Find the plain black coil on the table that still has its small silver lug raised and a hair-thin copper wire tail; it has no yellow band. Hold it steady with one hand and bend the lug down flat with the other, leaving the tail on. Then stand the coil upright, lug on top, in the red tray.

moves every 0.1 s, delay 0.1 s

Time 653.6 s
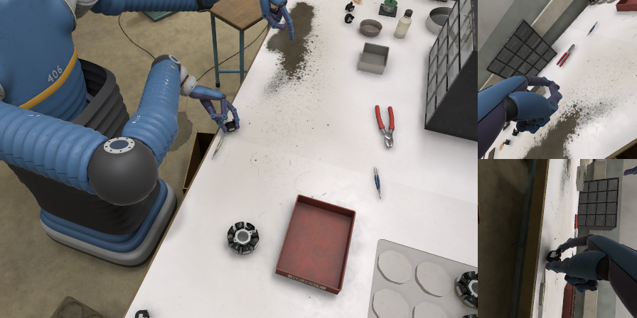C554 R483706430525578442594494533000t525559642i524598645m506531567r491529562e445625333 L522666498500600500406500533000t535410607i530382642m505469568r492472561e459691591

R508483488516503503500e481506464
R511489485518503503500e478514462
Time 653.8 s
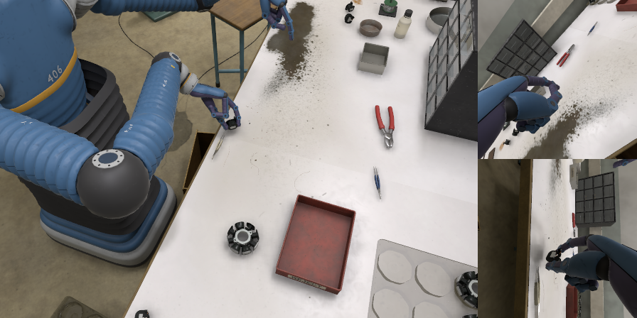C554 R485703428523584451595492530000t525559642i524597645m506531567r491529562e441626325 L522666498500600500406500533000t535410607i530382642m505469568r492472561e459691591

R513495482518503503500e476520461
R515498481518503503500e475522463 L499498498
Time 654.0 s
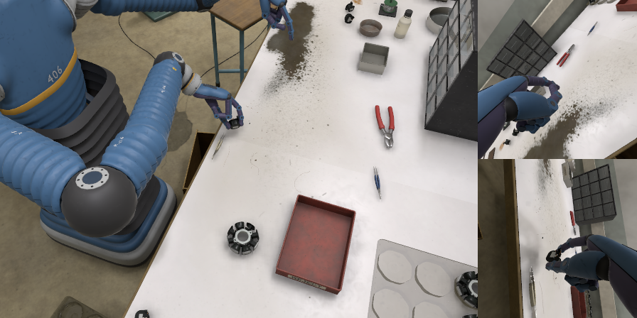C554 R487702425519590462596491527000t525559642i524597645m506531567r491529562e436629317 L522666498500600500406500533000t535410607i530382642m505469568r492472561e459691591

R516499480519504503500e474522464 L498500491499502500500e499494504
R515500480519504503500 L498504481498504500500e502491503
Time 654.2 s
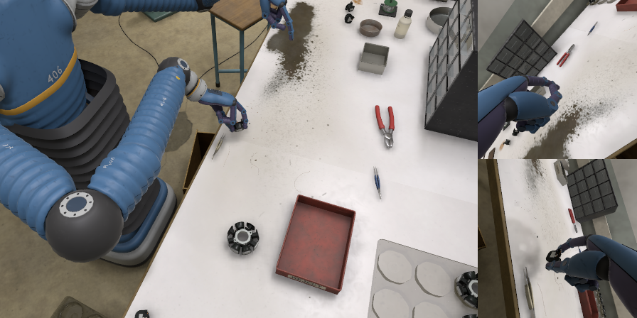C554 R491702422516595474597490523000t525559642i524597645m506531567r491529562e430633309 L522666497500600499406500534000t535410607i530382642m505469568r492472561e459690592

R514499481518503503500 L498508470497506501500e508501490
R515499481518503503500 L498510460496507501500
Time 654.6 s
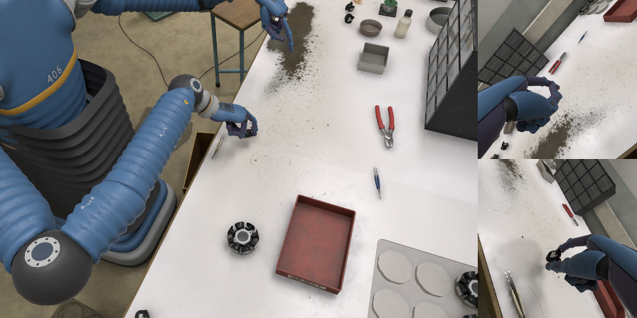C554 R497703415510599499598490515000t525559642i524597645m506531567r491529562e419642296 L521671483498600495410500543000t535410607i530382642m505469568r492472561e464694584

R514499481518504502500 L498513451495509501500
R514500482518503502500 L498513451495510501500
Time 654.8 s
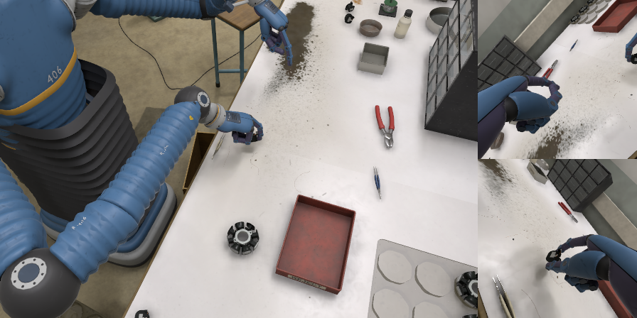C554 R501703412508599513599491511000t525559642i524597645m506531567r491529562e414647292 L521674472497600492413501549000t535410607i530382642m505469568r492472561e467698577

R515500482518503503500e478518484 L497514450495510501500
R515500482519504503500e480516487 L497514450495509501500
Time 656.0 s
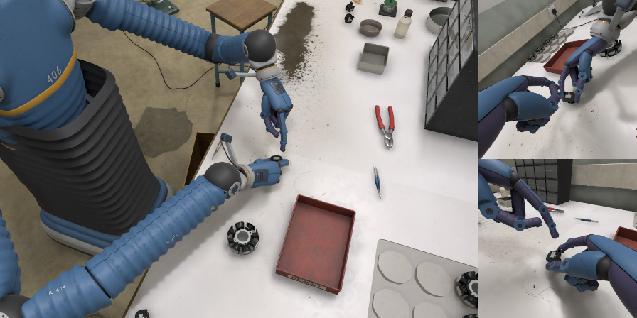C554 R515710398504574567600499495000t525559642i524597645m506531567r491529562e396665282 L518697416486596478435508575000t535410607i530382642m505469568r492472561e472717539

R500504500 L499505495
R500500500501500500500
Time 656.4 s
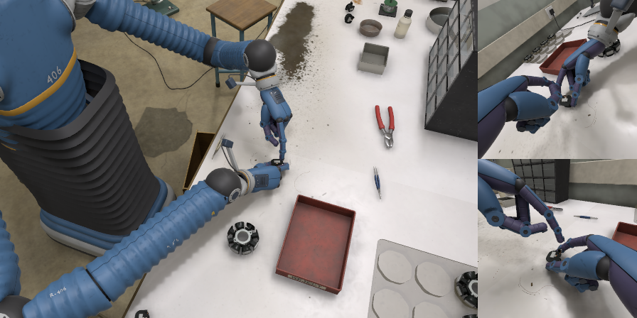C554 R516712397504572569600500495000t525559642i524597645m506531567r491529562e396666283 L518699413486596477435509576000t535410607i530382642m505469568r492472561e472718539

hold
hold
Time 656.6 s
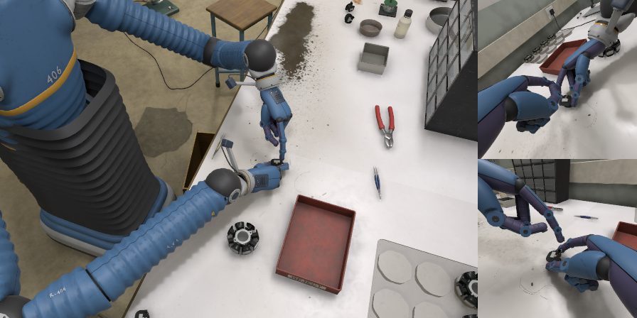C554 R516712398504572569600500495000t525559642i524597645m506531567r491529562e396666283 L518699414486596477435509576000t535410607i530382642m505469568r492472561e472718539

hold
R500498501 L498497501
hold
R499498501
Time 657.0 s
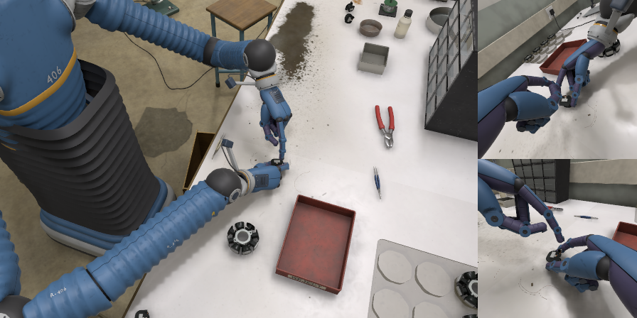C554 R516712398504572569600500495000t525559642i524597645m506531567r491529562e396666283 L518699414486596477435509576000t535410607i530382642m505469568r492472561e472718539

hold
R499498501
L498502502
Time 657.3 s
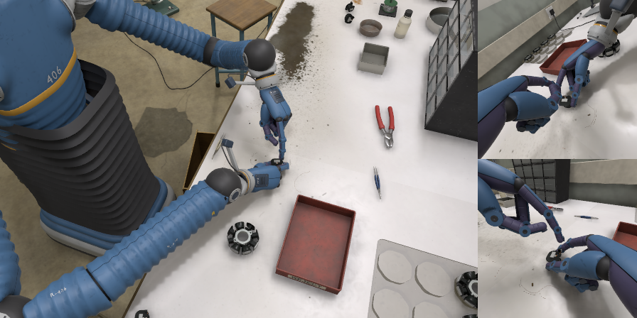C554 R516712398504572569600500495000t525559642i524597645m506531567r491529562e396666283 L518699414486596477435509576000t535410607i530382642m505469568r492472561e472718539

L496508505
L495513505
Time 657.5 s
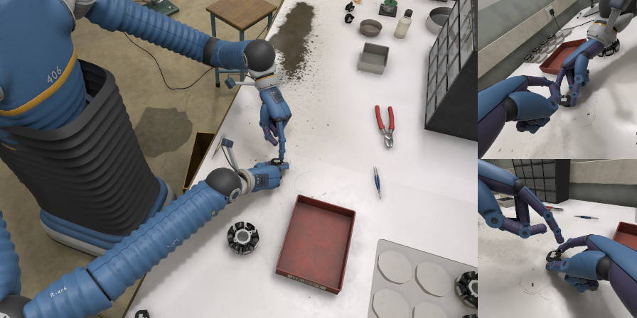C554 R516712398504572569600500495000t525559642i524597645m506531567r491529562e396666283 L517701414486596477435509576000t535410607i530382642m505469568r492472561e471719540

L496515503
L497513501
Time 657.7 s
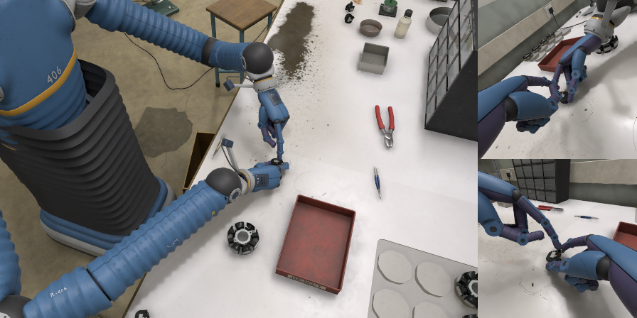C554 R516712398504573569600500495000t525559642i524597645m506531567r491529562e396666283 L516705415486596477435509576000t535410607i530382642m505469568r492472561e469721542

L498508499
L499505498
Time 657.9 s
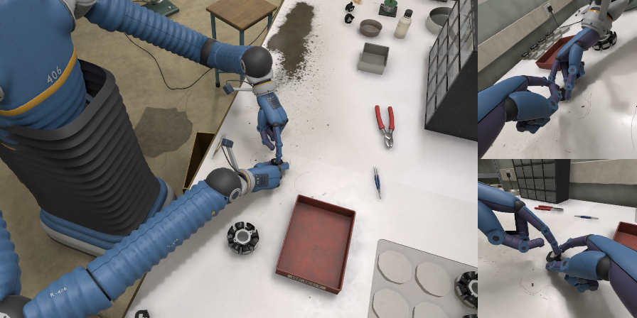C554 R516712398504573569600500495000t525559642i524597645m506531567r491529562e396666283 L516707415486596477435509576000t535410607i530382642m505469568r492472561e468722542

L499506498
L499505498i499500501
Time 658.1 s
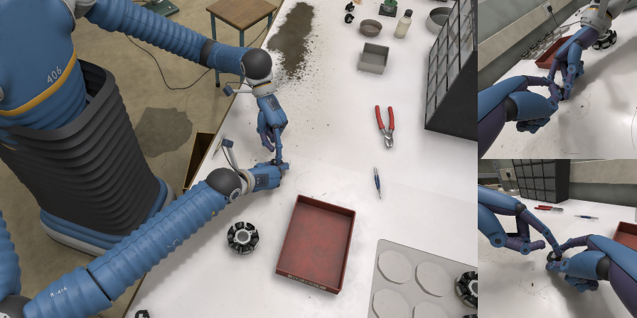C554 R516712398504572569600500495000t525559642i524598645m506531567r491529562e396666283 L516708414486596477435509576000t535410607i531381641m505469568r492472561e467722542

hold
L499498501i498502501
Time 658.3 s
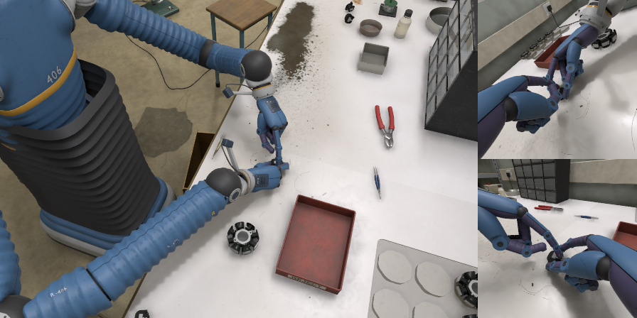C554 R516712398504572569600500494000t525559642i524598645m506531567r491529562e396666283 L516709414486596476435509576000t535410607i530379641m505469568r492472561e467723542

L499494502i499502501
L499491502i499503501
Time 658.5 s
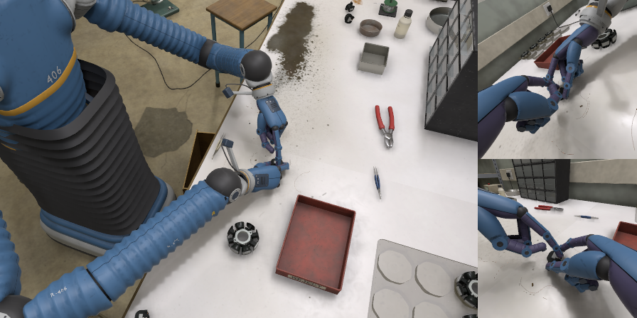C554 R516712398504572569600500495000t525559642i524598645m506531567r491529562e396666283 L516708414486596476435509576000t535410607i530380642m505469568r492472561e467722542

L500488502
L501485502i500501500
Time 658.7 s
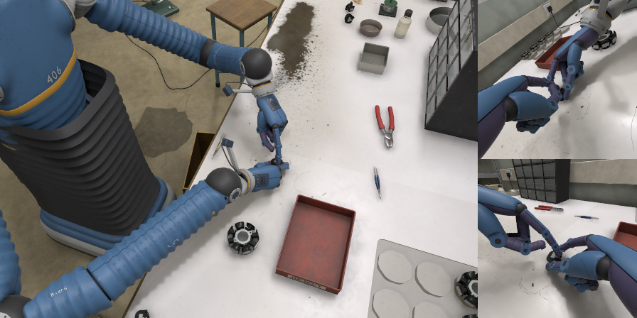C554 R516712398504572569600500495000t525559642i524597645m506531567r491529562e396666283 L516706415486596477435509576000t535410607i529382642m505469568r492472561e468721542

L502481501
L502481499
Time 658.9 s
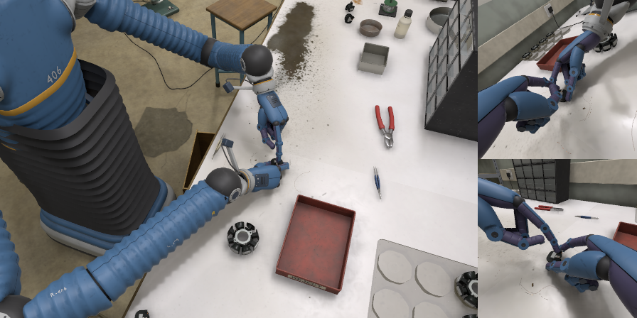C554 R516712398504572569600500495000t525559642i524597645m506531567r491529562e396666283 L517702415486596477435509576000t535410607i529382642m505469568r492472561e470720541

L501484499
L501490500
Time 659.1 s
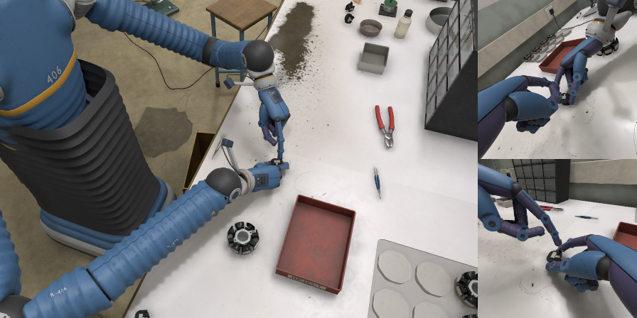C554 R516712398504572569600500495000t525559642i524597645m506531567r491529562e396666283 L517699414486596477435509576000t535410607i529382642m505469568r492472561e471718540

L500494500
hold
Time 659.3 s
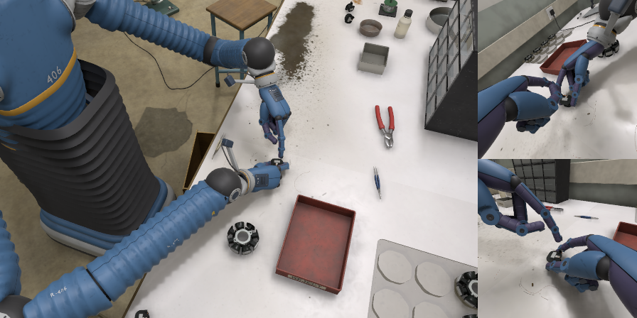C554 R516712398504572569600500495000t525559642i524597645m506531567r491529562e396666283 L517698414486596477435509576000t535410607i529382642m505469568r492472561e472718539

hold
hold
Re504493501
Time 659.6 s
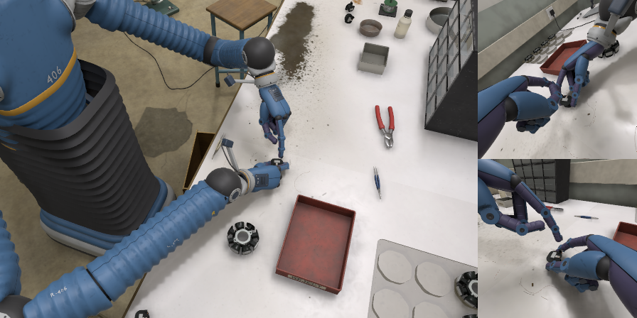C554 R516712398504572569600500495000t525559642i524597645m506531567r491529562e396666283 L517698414486596477435509576000t535410607i529382642m505469568r492472561e472718539

Re507479500
Re509470500
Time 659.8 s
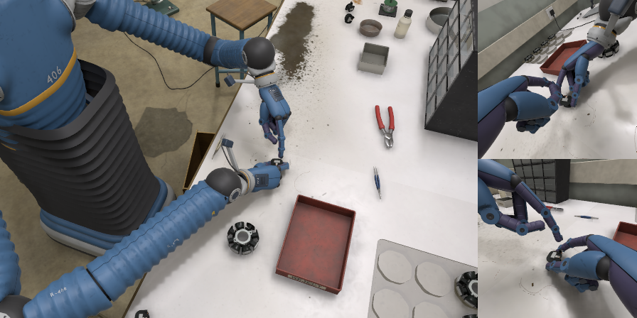C554 R516712398504572569600500495000t525559642i524597645m506531567r491529562e397662282 L517698414486596477435509576000t535410607i529382642m505469568r492472561e472718539

Re510467501
Re510467502
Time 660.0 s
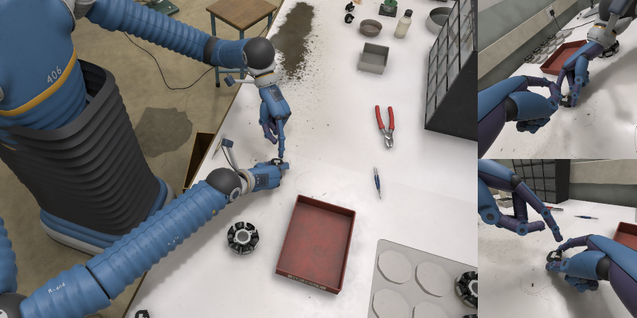C554 R516712398504572569600500495000t525559642i524597645m506531567r491529562e399655282 L517698414486596477435509576000t535410607i529382642m505469568r492472561e472718539

Re510468503
Re511468505
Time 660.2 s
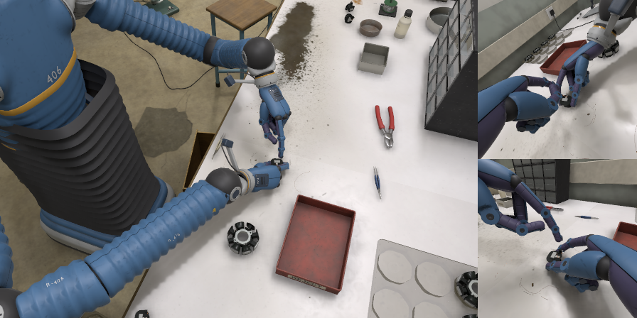C554 R516712398504572569600500494000t525559642i524597645m506531567r491529562e400648282 L517698414486596477435509576000t535410607i529382642m505469568r492472561e472718539

R499498501e511468506
Re512468508
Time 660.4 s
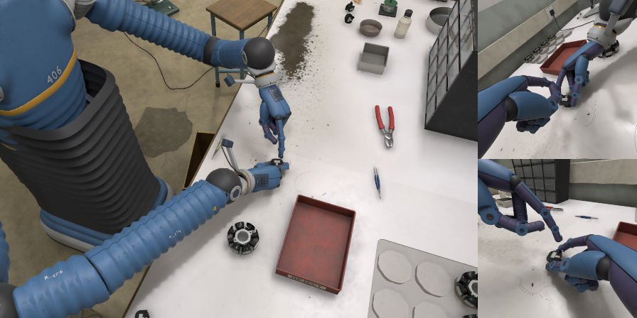C554 R516712398504572569600500494000t525559642i524597645m506531567r491529562e402641283 L517698414486596477435509576000t535410607i529382642m505469568r492472561e472718539

Re512469509
Re511471509
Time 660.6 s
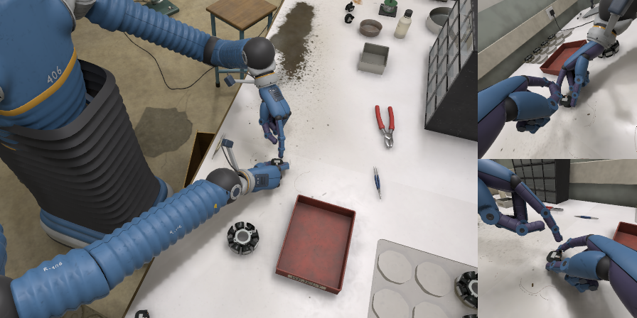C554 R516712398504572569600500495000t525559642i524597645m506531567r491529562e404634284 L517698414486596477435509576000t535410607i529382642m505469568r492472561e472718539

Re511472510
Re511474511
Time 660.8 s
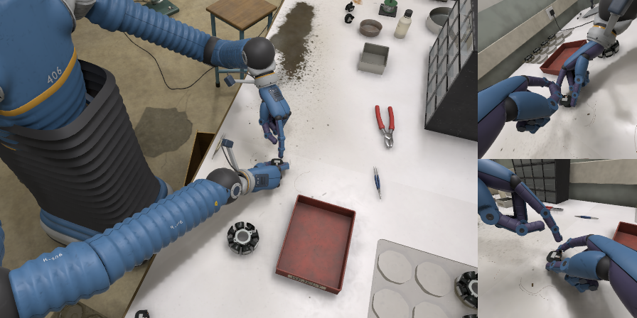C554 R516712398504572569600500494000t525559642i524597645m506531567r491529562e405629286 L517698414486596477435509576000t535410607i529382642m505469568r492472561e472718539

hold
hold
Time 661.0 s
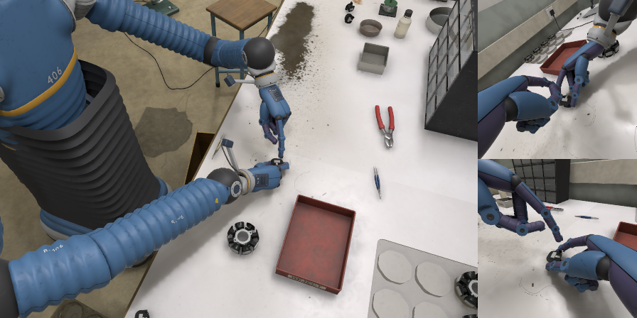C554 R516712398504572569600500494000t525559642i524597645m506531567r491529562e406625287 L517698414486596477435509576000t535410607i529382642m505469568r492472561e472717539

hold
hold
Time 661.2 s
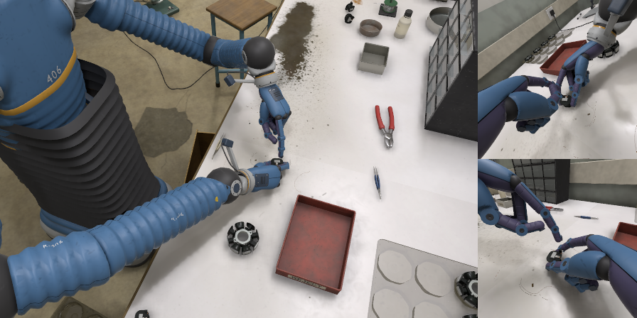C554 R516712398504572569600500494000t525559642i524597645m506531567r491529562e406625287 L517698414486596477435509576000t535410607i529382642m505469568r492472561e472718539

hold
hold
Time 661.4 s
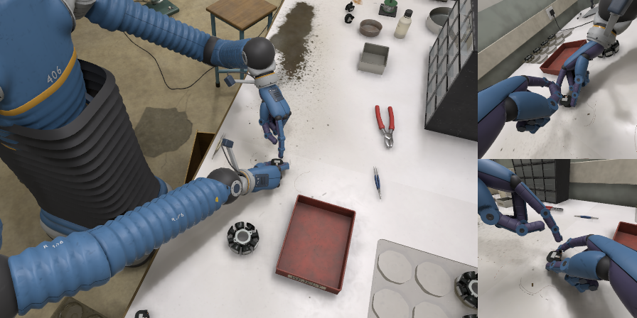C554 R516712398504572569600500495000t525559642i524597645m506531567r491529562e406625287 L517698414486596477435509576000t535410607i529382642m505469568r492472561e472718539

L500492506
R499497500 L500486513
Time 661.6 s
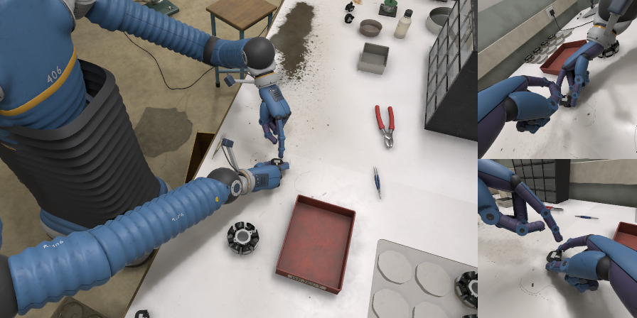C554 R516712398504572569600500495000t525559642i524597645m506531567r491529562e406625287 L517697415486596477435509576000t535410607i529382642m505469568r492472561e472717540

R500491498 L501478522
R502483495500501500500e501484503 L501473530
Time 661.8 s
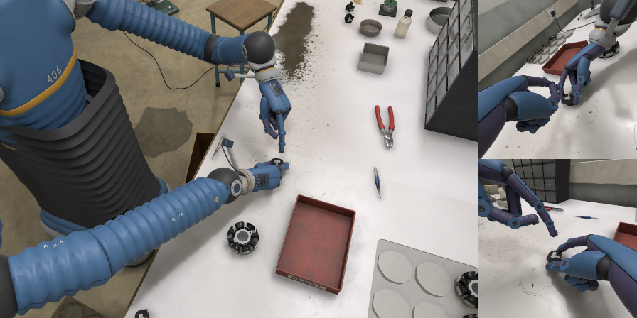C554 R516711397504572569600500495000t525559642i524597645m506531567r491529562e406624287 L518694419486596477435509576000t535410607i529382642m505469568r492472561e473715543

R504473490500503500500e497476502 L501472538501498500500
R507469483501505500500e495471502 L500476543502497500500e498492515
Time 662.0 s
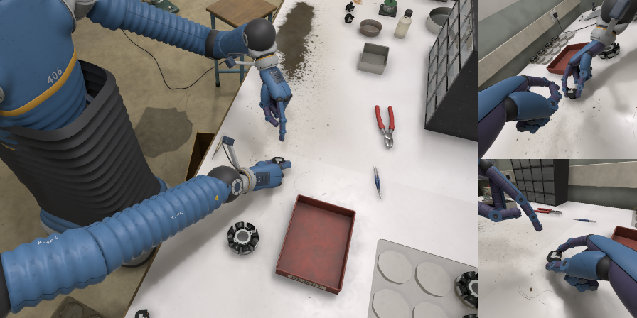C554 R517707395505572569600500493000t525559642i524597645m506531567r491529562e405620287 L518689427486596477434508575000t535410607i529382642m505469568r492472561e473713548

R513468473501506499500e493472501 L499474545502496499500e494485531
R516485463501507499500e494484500 L498481546502496500500
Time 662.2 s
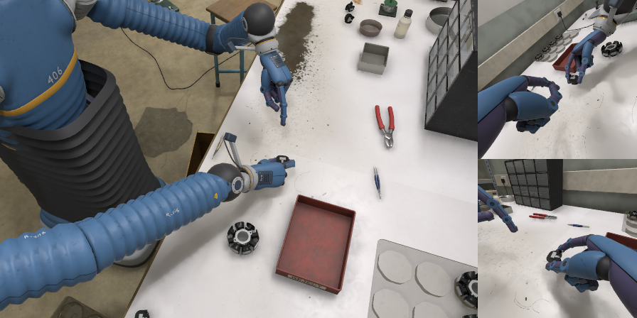C554 R520699390509572569599499488000t525559642i524597645m506531567r491529562e402614287 L518683437488597478432508573000t535410607i529382642m505469567r492472561e472711554

R519493458502508499500e495491499 L500480547502496500500
R521498456502509499500e497496499 L500481545503496500500
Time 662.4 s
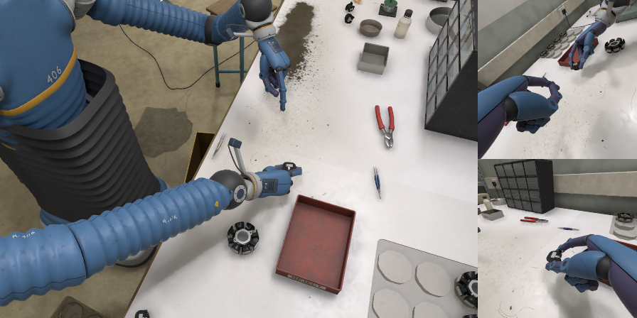C554 R524698381513571569598499482000t525559642i524597645m506531567r491529562e400611286 L518679447489597479430507571000t535410607i529382642m505469567r492472561e470707562

R521501456502509499500e498499499 L500481542503496500500
R520500456502508499500e501499501 L499481538502497500500
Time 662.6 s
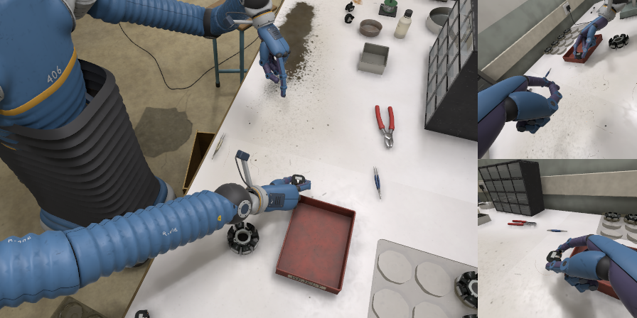C554 R529698371518570570597499476000t525559642i524597645m506531567r491529562e399611285 L518675456490597480428506569000t535410607i529382642m505469567r492472561e468703569

R520501456502508499500e502498502 L499486529502498500500
R521500457501508499500e507495506 L499489520501498499500
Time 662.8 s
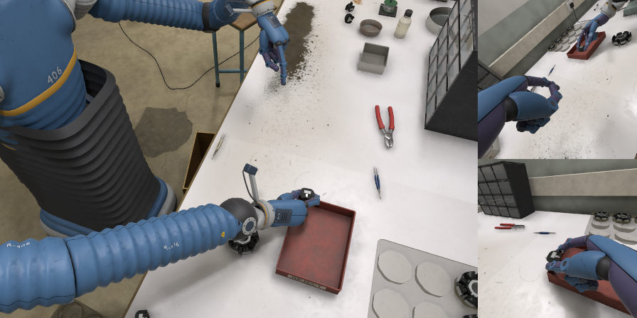C554 R534699362522568570596499470000t525559642i524597645m506531567r491529562e399610286 L519672463490598481427506568000t535410607i529382642m505469567r492472561e467701574

R519505460501507499500e512493510 L499495509501499500500
R516507466501506499500e514492512 L499497503
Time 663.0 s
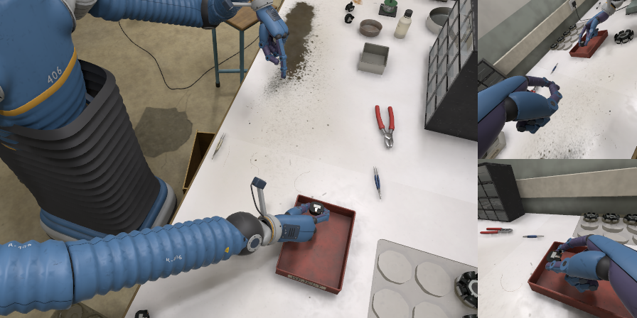C554 R539700353526567569594499466000t525559642i524597645m506531567r491529562e401607287 L518672466491598481426506567000t535410607i529382642m505469567r492472561e466700576

R511509475e513497510
R506510485500502500500e513503508
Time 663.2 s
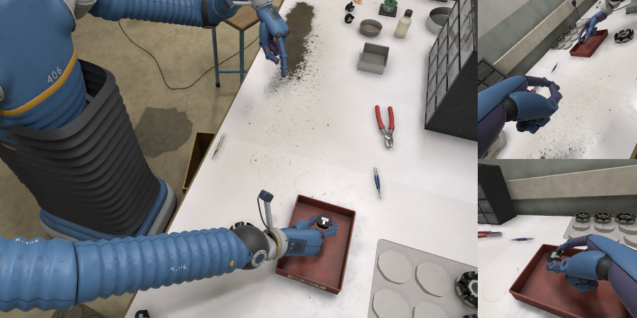C554 R542702348528567569593499463000t525559642i524597645m506531567r491529562e403606289 L518672466490598482426505567000t535410607i529382642m505469567r492472561e466700576

R502504493e508502505
R499502498
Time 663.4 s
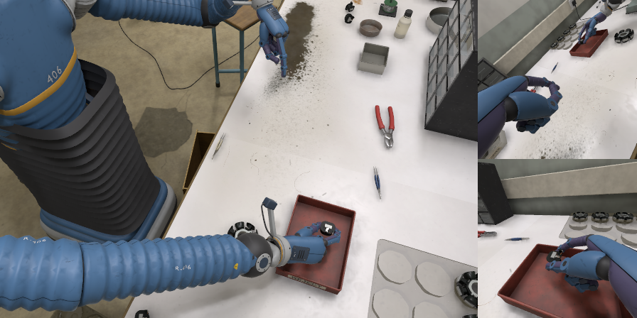C554 R543704346529567569593499462000t525559642i524597645m506531567r491529562e404606290 L518672466490598482426505567000t535410607i529382642m505469567r492472561e466700576

hold
hold
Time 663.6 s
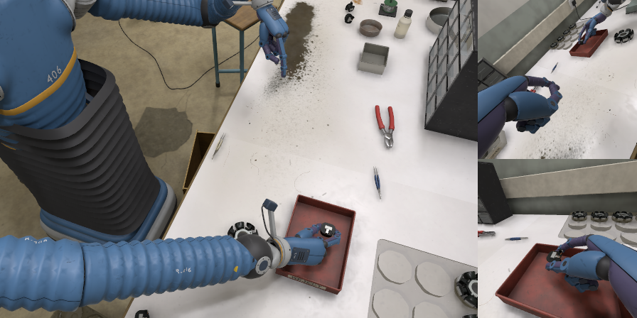C554 R543704346529567569593499462000t525559642i524597645m506531567r491529562e404606290 L518671466490598482426505567000t535410607i529382642m505469567r492472561e466700576

hold
hold
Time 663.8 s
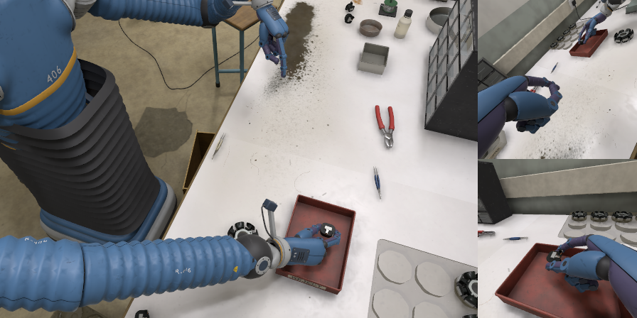C554 R543704346529567568593499462000t525559642i524597645m506531567r491529562e404606290 L518671466490598482426505567000t535410607i529382642m505469567r492472561e466700576

L499498499
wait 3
R497506500
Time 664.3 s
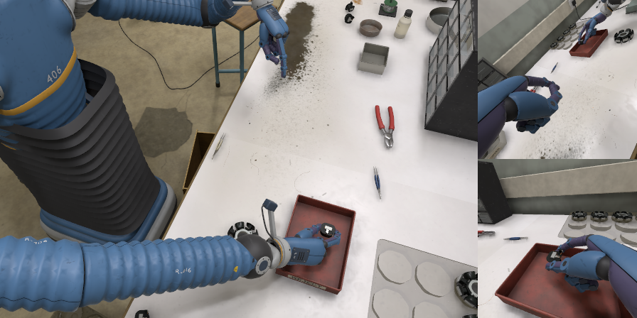C554 R543704346529567568593499462000t525559642i524597645m506531567r491529562e404606290 L519672466490598482426505567000t535410607i529382642m505469567r492472561e466700576

R496513500
R496515499
